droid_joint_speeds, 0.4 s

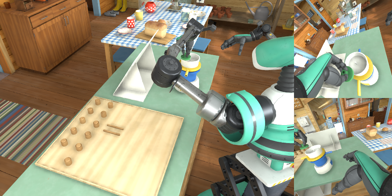R joints 76 40 -30 67 -78 80 -172, 636 -200 201, -28 71 -65, 92 39 4, 96, tips 15 -12 123, 21 106 124, 4 106 125, -13 107 122, -28 104 102. L joints 135 43 -102 95 87 -70 49, 603 127 257, 1 -3 -100, -99 11 -2, 8, tips 15 -32 124, 25 -54 125, 6 -56 125, -10 -43 56, -22 -42 51. Torso joints 166. Base. Camera -385 715 858, 73 -27 -63, -35 -94 0

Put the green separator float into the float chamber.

[-0.01, 0.00, 0.00, 0.00, 0.00, 0.00, 0.00, 0.00, 0.000, 0.000, 0.000, 0.000, 0.000, 0.000, 0.000, 0.000, 0.000, 0.000, 0.000, 0.000, 0.000, 0.000, 0.000, -0.16, -0.32, 0.04, -0.35, 0.08, 0.18, -0.28, 1.00, 0.000, 0.000, 0.000, 0.000, 0.000, 0.000, 0.000, 0.000, 0.000, 0.000, 0.000, 0.000, 0.000, 0.000, 0.000, 0.002, 0.000, 0.000, 0.000]
